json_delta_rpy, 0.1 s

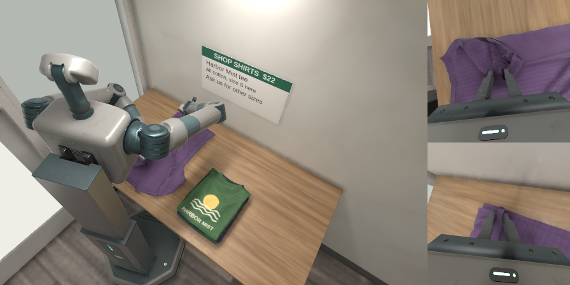R 757 -95 29, 46 31 -83, -14 -90 -42, 26. L 324 12 37, 12 35 -93, 94 -34 0, 32. Base. Camera -431 -571 1319, 61 13 -78, 26 -97 4

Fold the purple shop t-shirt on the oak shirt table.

{"right": {"position": {"x": -0.3, "y": -0.8, "z": 1.6}}, "left": {"position": {"x": -1.1, "y": -0.4, "z": 1.2}}}
